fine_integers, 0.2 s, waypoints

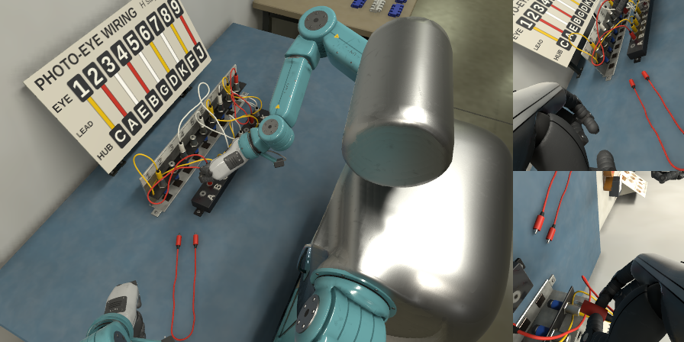R 470 -62 162, 75 -14 -64, 21 98 3, 0, tips 18 35 106, 19 57 107, 6 44 63. L 387 320 191, 0 0 -100, -70 72 0, 14, tips 17 -26 106, 18 -67 108, 6 -43 74. Base. Camera 101 389 909, 27 -54 -80, -90 -44 0
47025,-6239,16150,2600,22518,-757,48,1792,3514,10576,1876,5685,10740,602,4438,6299,38703,32046,19102,-11821,29103,-26,1403,1744,-2618,10643,1768,-6706,10756,633,-4336,7393,0,0,0

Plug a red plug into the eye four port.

52775,-13446,16150,1933,21134,-452,15,2008,5346,9379,2264,3775,9486,604,4443,6294,38754,32025,19164,-11822,29100,-8,1410,1738,-2689,10644,1759,-6659,10733,634,-4337,7404,3,5,-1
